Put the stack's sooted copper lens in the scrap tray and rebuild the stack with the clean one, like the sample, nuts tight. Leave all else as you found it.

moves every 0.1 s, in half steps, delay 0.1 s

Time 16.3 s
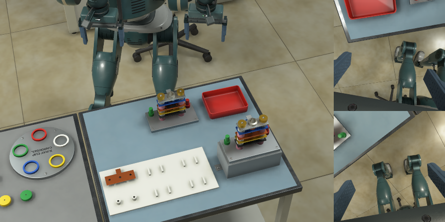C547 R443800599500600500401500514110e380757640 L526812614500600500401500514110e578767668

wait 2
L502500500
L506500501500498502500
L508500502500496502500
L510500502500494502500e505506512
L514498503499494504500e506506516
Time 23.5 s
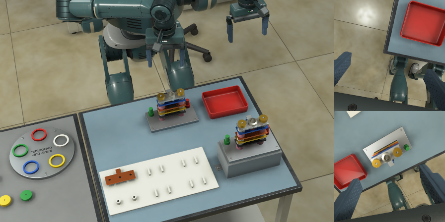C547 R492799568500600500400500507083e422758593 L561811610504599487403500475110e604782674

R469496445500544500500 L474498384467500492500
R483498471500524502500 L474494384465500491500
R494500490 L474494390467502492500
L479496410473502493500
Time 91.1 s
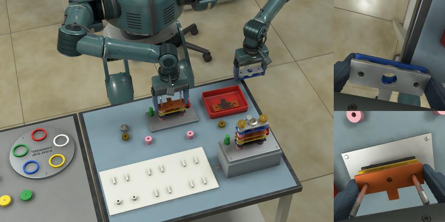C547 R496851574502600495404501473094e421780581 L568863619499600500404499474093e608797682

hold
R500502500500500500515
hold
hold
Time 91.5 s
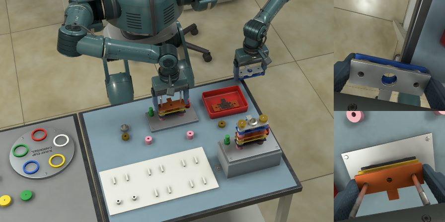C547 R496851574503600495404501473098e421780580 L568863619499600500404499474093e608797682

hold
R500494500
R499468498
R499450489500506500460
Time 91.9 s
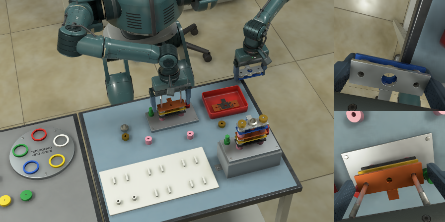C547 R496851574502600495404501473109e421780580 L568863619499600500404499474093e608798682

R499464465502526500460
R501494438504546501460e512500501
R515526425504558499460e534516496
R534544430504562499460
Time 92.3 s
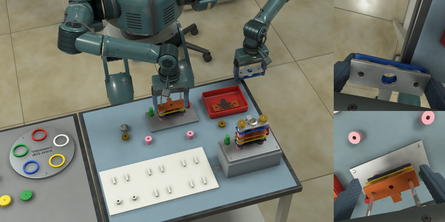C547 R496845564501600496400501496085e421778581 L568863619499600500404499474093e608798682

R551548445504564499460
R560544457502564499464
R556536473502552500500
R545528485502536499500
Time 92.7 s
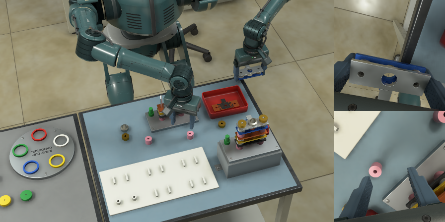C547 R506855554501600499408501540050e434785580 L568863619499600500404499474093e608798682

R527514492500518498500
hold
hold
R498502500
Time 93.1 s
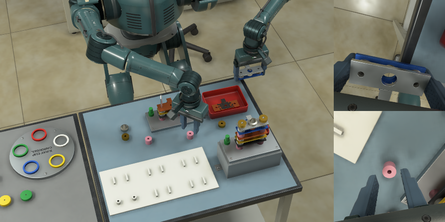C547 R511857552501600500414501550035e442789581 L568863619499600500404499474093e608798682

R500518500
R500536500
R502542500
R500536500
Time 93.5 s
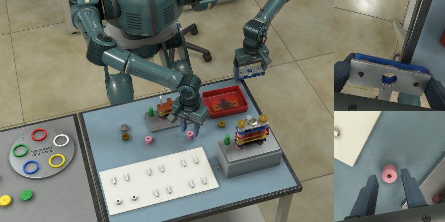C547 R511862552501600500414501550035e442791581 L568863619499600500404499474093e608798682

R500520500
hold
hold
R500498500500500500483
hold
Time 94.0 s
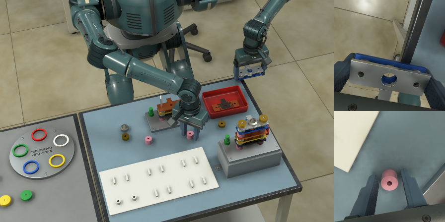C547 R511866552501600500414501550035e443794581 L568863619499600500404499474093e608798682

hold
hold
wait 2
R500500502500500500495
hold
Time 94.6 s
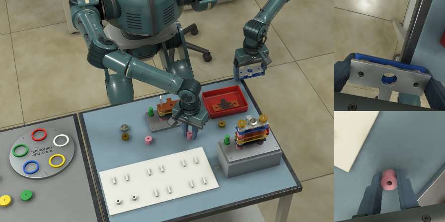C547 R511866552501600500414501550022e443794581 L568863619499600500404499474093e608798682

hold
hold
R500470500
R500440500
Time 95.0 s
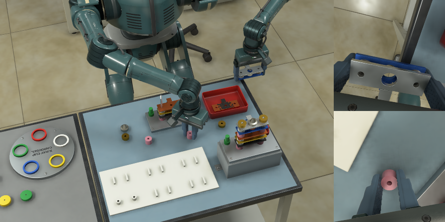C547 R511865552501600500414501550022e442794581 L568863619499600500404499474093e608798682

R500412502
R498404508500498500500
R492408523500480500500e485444511
R487424542500458502500
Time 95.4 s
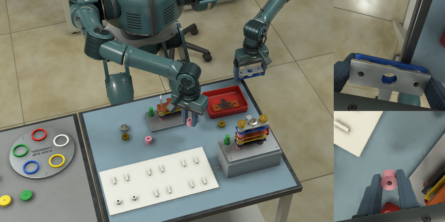C547 R511847553501600499413502549022e441786582 L568863619499600500404499474093e608798682

R481442559500442502500
R479454569500434500500
R478458571500430500500
R479462567501432502500
